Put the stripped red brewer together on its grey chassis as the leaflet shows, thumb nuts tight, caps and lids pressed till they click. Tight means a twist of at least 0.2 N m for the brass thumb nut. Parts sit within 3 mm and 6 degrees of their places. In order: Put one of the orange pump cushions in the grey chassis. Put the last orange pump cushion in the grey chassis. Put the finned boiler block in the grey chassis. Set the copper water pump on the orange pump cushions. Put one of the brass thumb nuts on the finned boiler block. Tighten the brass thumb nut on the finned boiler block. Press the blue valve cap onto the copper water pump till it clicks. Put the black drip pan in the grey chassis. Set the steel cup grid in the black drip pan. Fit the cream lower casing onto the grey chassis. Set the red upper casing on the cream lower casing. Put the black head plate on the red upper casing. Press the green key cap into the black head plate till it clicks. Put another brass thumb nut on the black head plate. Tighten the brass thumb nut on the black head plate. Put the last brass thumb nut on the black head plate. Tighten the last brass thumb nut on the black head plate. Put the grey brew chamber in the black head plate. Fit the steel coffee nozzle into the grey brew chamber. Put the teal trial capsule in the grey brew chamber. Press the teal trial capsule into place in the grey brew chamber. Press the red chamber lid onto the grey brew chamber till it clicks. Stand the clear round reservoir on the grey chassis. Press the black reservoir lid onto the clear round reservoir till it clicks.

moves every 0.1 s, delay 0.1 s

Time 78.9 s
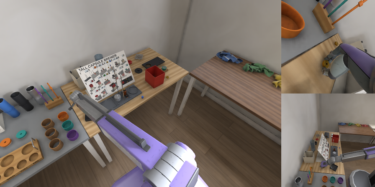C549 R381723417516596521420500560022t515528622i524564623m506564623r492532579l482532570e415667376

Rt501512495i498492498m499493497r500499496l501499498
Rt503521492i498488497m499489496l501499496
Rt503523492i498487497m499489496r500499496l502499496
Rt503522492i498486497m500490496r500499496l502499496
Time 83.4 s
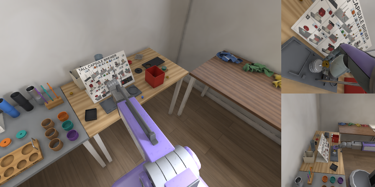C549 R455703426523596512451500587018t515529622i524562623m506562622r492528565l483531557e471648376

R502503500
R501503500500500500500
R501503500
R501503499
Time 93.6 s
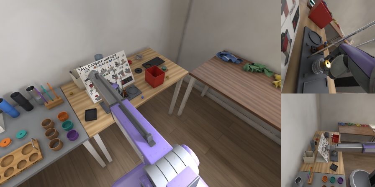C549 R455709427517595476598484509020t514530621i523564623m506566622r492529565l483531557e433659412

hold
Rt502507498i499496499m500497499r500500499
R501499499500497500500t501502500i500499500m500499500r500500501
R500499499500487500500t500499500i500501500m500501500
R500499498500474500500
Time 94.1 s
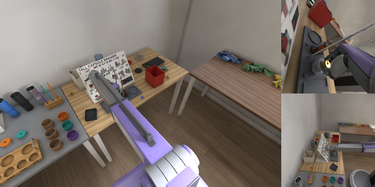C549 R455709427517595475598485510021t514529622i523564623m505566623r492528565l483531556e433659412

R500499497500462500500t500499500i500501500m500501500
R500499496500455500500i500501500m500501500r500500499
R500499496500451500500t500498500i500502500m500503500
R501499496501450500500i500502500m500502500
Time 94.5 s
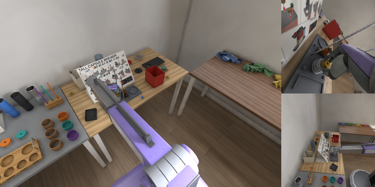C549 R455708427527595486582485556024t514527622i524566623m505567623r492528565l483531557e435658395

R501499496501450500500m500500499
R502499496501450501500i500503500m500499500r499501504l500500502
R503500496500451501500m501500500r499501506l499500509
R503499496500452501500l499500506
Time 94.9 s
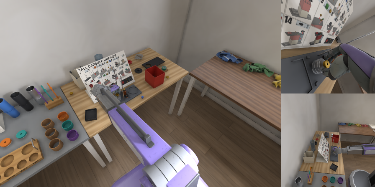C549 R455709426530595507523485596028t514526622i524568623m505569622r492529566l483531557e451657375

R503499496501456501500t501500500i500500499r500501503l500501508
R503499497501460502500r500501503l500501506
R503499499501468502500r500501503l500501506
R503498501501483501500r500501503
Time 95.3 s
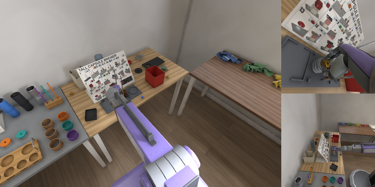C549 R455709426518595525455486588028t515526622i524569623m506569623r492530574l482531567e475657369

Rr500501503
R501499500500499501500l500501502
hold
hold
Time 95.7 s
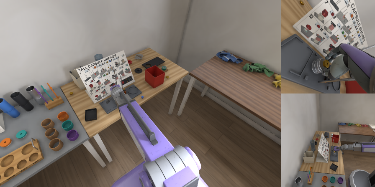C549 R455708426515595527447485583028t515526622i524569622m506569623r492531578l482532570e477656370

Rt500502500i500501500m500498500
Rt500504500i500498500m500495500
R501499500500501500500t500504500i500494500
R500500499500503500500t500504500i500493500m500495500
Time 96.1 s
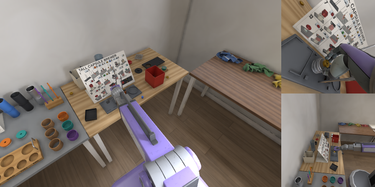C549 R455708426515595527447485583024t515528622i524569622m506566623r492531578l481532570e477656370

R499500499499513500500t500499500i500498500m500501500
R499500500499525500500t500503499i500502500m500498499l501500500
R499500501500537500500t501507498i499499500m500494498r500499497l501499498
R499499502501546500500t501512496i499496499m499492497r500499496l502499496
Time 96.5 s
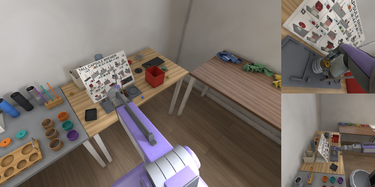C549 R455709426523596519478486596022t515530621i524568623m507566623r492531577l482532570e466657369

R498499503501549499500t502510497i499494499r500499496
R498499503501550499500t502511497m499492498r500499496l502500496
R499499503500550499500m500493498r500499496l501499496
R500499503500551499500r500499496l501499496
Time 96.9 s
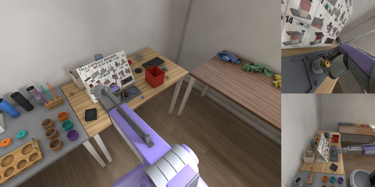C549 R455709426530596500548485587020t514530621i523566623m506565623r492530573l483531564e445658381

R500499503500549499500r500499496l501499496
R501499503500549500500r500499496l501500496
R502499503499550500500r500499496
R502499503499546499500r500499496l500500498
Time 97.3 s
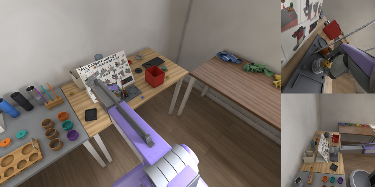C549 R455709426522596481593485534020t514530621i523566623m506565623r492529568l484530559e434658403

R501499503499530499500
Rr500500497l500501499
R501498500499502500500
hold
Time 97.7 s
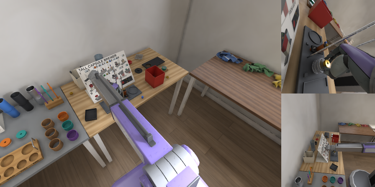C549 R455709427517595475598485509020t514530621i523566623m506565623r492528565l483531557e433659412

Rt503509498i500497499m500494498r500500498
Rt501503499i500499499m500498499r500500499
R501499500500498500500t499500500i500501500m500501500r500500501
R500499500500487500500t500499500r500500501
R500499499500474500500m500501500
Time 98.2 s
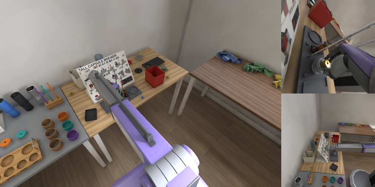C549 R455709427518595475598485512023t513529622i524567623m506567624r492528565l483531557e433659410

R500499497500463500500t501499500i500501500m500501500
R500499496501455500500t500498500i500502500m500502500
R501499496501451500500i500501500
R501499495501450500500
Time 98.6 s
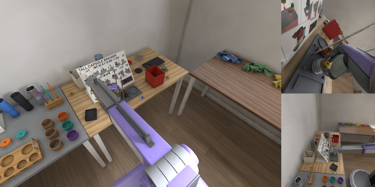C549 R455709427529595488576485563027t514527622i524568623m506569624r492528566l483531557e438658389

R501499495500450501500
R502499496500450501500
R503499496501451501500t501500500m500501499r500500503l500499504
R503499496501451501500i500501500l499500505
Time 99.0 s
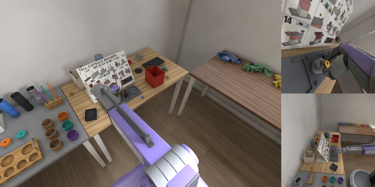C549 R455709426530595506524486596027t514526622i523568623m506569624r492528566l483531557e451657376

R503499497501455501500r499502506l499501507
R503500498500462501500r499502506l500500504
R503499499500469502500m500499500r499501505l500500506
R503498500501482502500r500501503l500501506
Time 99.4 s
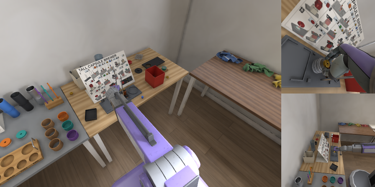C549 R455709426519595524456487589028t514526622i523569623m506570623r492530573l482531564e474656370

Rr500501503l500502505
Rr500501503l500501502
Rt501499500l500501502
Rt501502500i500499500m500498500
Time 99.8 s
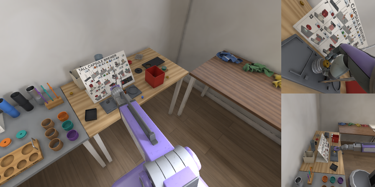C549 R455709426515595527447485583028t514526622i523569623m506569623r492531578l482532569e477656370

Rt500505500i500497500m500496500
Rm500496500
R501499500500501500500t500504500i500497500m500495500
R500500500500505500500t500499500m500501500
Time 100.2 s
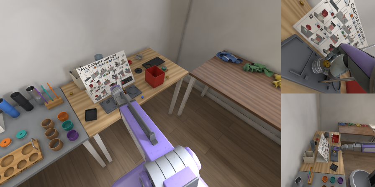C549 R455708426515595527447485584023t515529622i524567623m506566623r492531578l482533570e477656370

R499500500500515500500t501505499i500499500m500498499r500500499l501500500
R499500500500527500500t501510497i499497499m500496498r500499496l501499497
R498499501500539500500t502513496i499496499m500493498
R498499502500547500500i499495499m500493498r500499496l502499496
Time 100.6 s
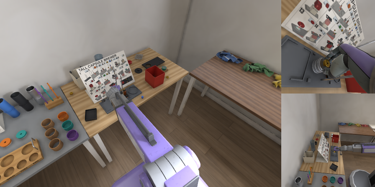C549 R455709426523596519481486597021t514531622i523567623m506566623r492531576l482532568e465657370

R498499503501550499500i499494499r500499496l502500496
R499499503501549499500r500499496l502500496
R500499503500550499500r500499496l501499496
R500499503500550499500i500496499r500499496l500499496
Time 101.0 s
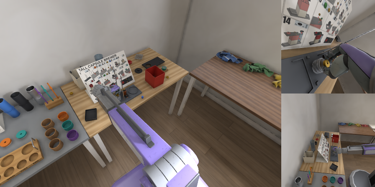C549 R455709426529596499550485585020t514530622i523565623m507565623r492529572l484531563e444658381

R501499504499550499500t503512496r500499496l500499496
R502499504499550500500t504512496r500499496
R502499503499550500500r500499496l500500498
R502499503499544499500
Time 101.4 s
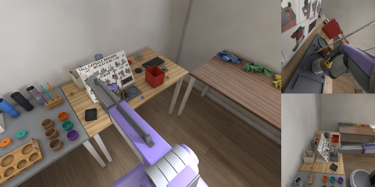C549 R455709426521596480594486530020t514530622i524565622m507565623r492528567l483530558e434658404

R502499502499525499500r500500497l500501499
hold
hold
Rt505511497
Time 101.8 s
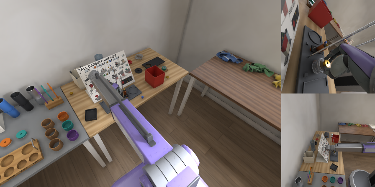C549 R455709427517595475598485509020t513530622i524565622m506566623r492528565l483531557e433659412

R501499500500498500500t502505499i499498500m500497499
R501499500500487500500t500499500i500501500m500501500r500500501
R500499499500474500500r500500501
R500499498500462500500i500501500m500501500
R500500497500454500500t500500499i500501500m500501500r500500499
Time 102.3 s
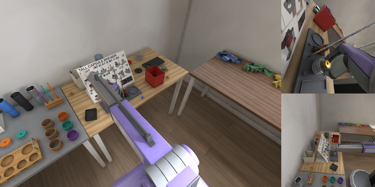C549 R455709427523595480593485534023t514528622i524566622m506567623r492528566l483531557e434658401

R501499496500451500500t499499500i500502500m500502500r500500499
R501499495500450500500i500501500
R501499495501451500500t499500500i500499500
R502500496501451501500
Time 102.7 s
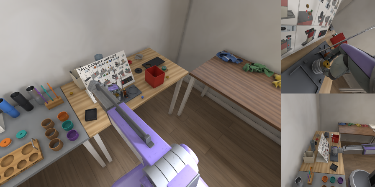C549 R455709427531595496556485582027t513527622i524568623m506569623r492528566l483531557e442658384

R503500496501450501500t501499500i500499500r500500503l500499504
R503499496501451501500i500501500
R503499496500455501500r499501505l500499504
R503499497500461501500r500501502l500500502
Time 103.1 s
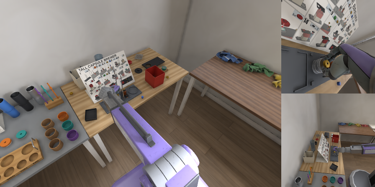C549 R455709426525595519480486597027t514526622i524567623m506569623r492528569l483530560e467657369

R503498499501469502500r500501502l500500502
R503498501501483502500r500501502l500501502
R502499501500494501500l500501502
Rl500501502
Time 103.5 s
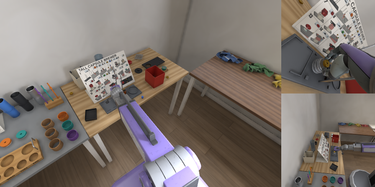C549 R455709426516595527447485584027t514526622i524568623m506569623r492529572l483530563e476657370

R501499500500500501500i500501500r500500502l500501502
Rt501500500r500501503l500500504
Rl500500504
Rt501502500m500496499r499501504l500501505
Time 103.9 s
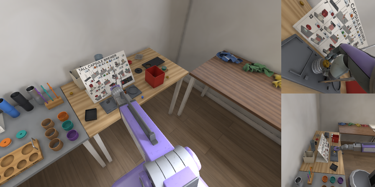C549 R455709426515595527447485583028t514526622i524568623m506569623r492530574l482531565e477657370

Rt500505500i500497500m500494499
Rt500505500l500501503
R500499499500501500500t500504500m500501500
R500500499500505500500t500501500i500501500m500499500r500500499
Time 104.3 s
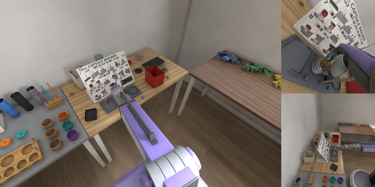C549 R455709426515595527447485583022t515529622i524567623m506566623r491531579l482532570e477657370

R500500499500515500500t501505498i499499500m500496499r500500498l500500499
R499500500499527500500t502509497i499496499m500493498r501499496l501500497
R498499502500539500500t502511496i499494499m499492497r501499496l502499496
R498499502501547499500t502510497m499492497r500499496l502499496
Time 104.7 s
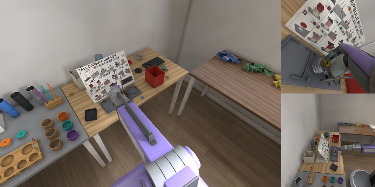C549 R455709426521596520473486595021t514531621i524567623m507566623r492531577l482532568e465657370

R498499503501550499500r500499496l501499496
R499499503501550499500r500499496l501499496
R499499503500550499500t502511497r500499496l501499496
R500499503500550499500r500499496l501500496
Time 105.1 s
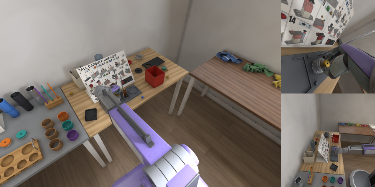C549 R455709426530595502542485589020t514530622i524566623m506565623r492529572l484530563e444658381

R501500503500550500500r500499496
R501499503499550500500r500499496l500500498
R502499503499550499500t504511497r500499496l500500498
R502499503499544499500
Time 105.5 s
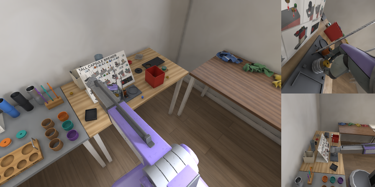C549 R455709426523596482591485539020t514530622i524566623m506565623r492528568l484530558e433658404

R502499502499525500500
R501499501499509500500r500500497l500501500
hold
hold
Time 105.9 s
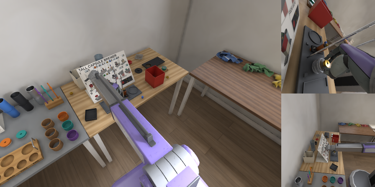C549 R455709427517595475598485508020t514530622i524566623m506565623r492528566l483531557e433659413

Rt503507498i499497499m500495498
R501499500500497500500t501502500i500499500m500499500r500500501
R501499500500486500500t500499500i500501500m500501500
R500499499500474500500
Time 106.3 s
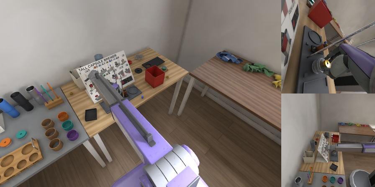C549 R455709427518595476598485512021t513530622i524566623m506566623r492528566l483531557e433659410

R500500497500463500500t500499500i500502500m500501500
R500500496500455500500m500501500
R500499496500452500500t500499500m500502500
R501499496501450500500
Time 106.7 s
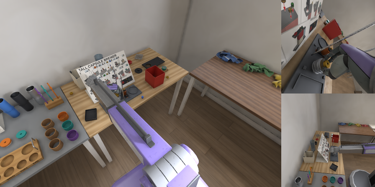C549 R455709427528595488576485563025t514527622i524568623m506568623r492528566l483531557e438658390

R501499496501449500500i500499500
R502499496501451501500
R503500496500450501500
R503499496500451501500
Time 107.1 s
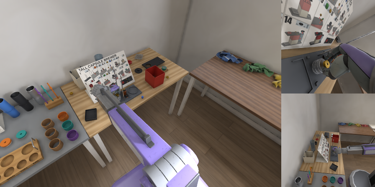C549 R455709426529595510515486598026t514527622i524567623m506569623r492528566l483531557e457657373

R503499496501456501500
R503499497501462502500t500499500i500501500r500500503l500500502
R503499499500469502500r499502505l499500507
R503498501501482501500r499502505
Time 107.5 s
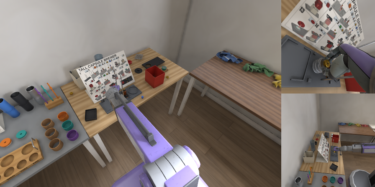C549 R455709425520595523461486591027t514527622i524568623m506569623r492528567l483531557e471657369

R502498501501494501500r500501503l500500502
Rt501500500i500501500r500501503l500501502
Rr500501503l500501502
Rt501503500i500499500m501497500r500502505l500501508
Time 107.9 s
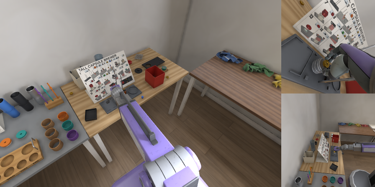C549 R455709426515595527447485583028t514526622i524568623m506569623r492530573l483531563e476657370

Rt500505500i500497500m501494500l500501507
Rt500505500
Rt500501500i500497500m500499500
R500500499500504500500t500502499i500501500m499497499
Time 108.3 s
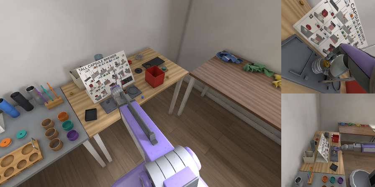C549 R455709426515595527447485584023t515529622i524567623m507566624r492532578l482532570e476657370

R500501499499516500500t501507498i500499500m499495498r500499498l500500499
R499501500499528500500t502512496i499496499m500492497r500499496l501499496
R498499501500539500500t502512497i499494499m500491497
R498499502501546500500t503511497r500499496l502499496
